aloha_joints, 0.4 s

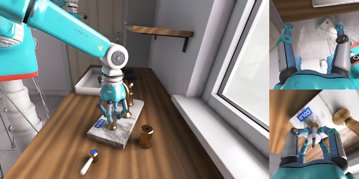R joints 75 119 -104 101 107 -61 39, 261 -647 84, 0 -1 -100, 66 -75 0, 31, tips 0 -22 124, 22 0 124, 0 22 124, -23 0 124. L joints 108 42 -70 95 -68 98 -11, 412 74 299, 0 0 -100, 0 -100 0, 126, tips 0 73 123, 73 0 123, 0 -73 123, -73 0 123. Torso joints 403. Base. Camera 46 -966 379, 63 64 -44, 74 -67 9
[1.889, 0.737, -1.220, 1.663, -1.181, 1.706, -0.198, 1.00, 0.000, 0.073, 0.123, 0.073, 0.000, 0.123, 0.000, -0.073, 0.123, -0.073, 0.000, 0.123, 1.316, 2.085, -1.817, 1.770, 1.862, -1.063, 0.687, 0.25, 0.000, -0.022, 0.124, 0.022, 0.000, 0.124, 0.000, 0.022, 0.124, -0.023, 0.000, 0.124, 0.403, 0.000, 0.000, 0.000]

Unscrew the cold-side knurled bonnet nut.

[1.889, 0.740, -1.219, 1.667, -1.180, 1.705, -0.198, 1.00, 0.000, 0.073, 0.123, 0.073, 0.000, 0.123, 0.000, -0.073, 0.123, -0.073, 0.000, 0.123, 1.311, 2.092, -1.799, 1.780, 1.852, -1.072, 0.746, 0.11, 0.000, 0.004, 0.106, -0.015, 0.000, 0.096, 0.000, -0.013, 0.097, 0.015, 0.000, 0.095, 0.403, 0.000, 0.000, 0.000]
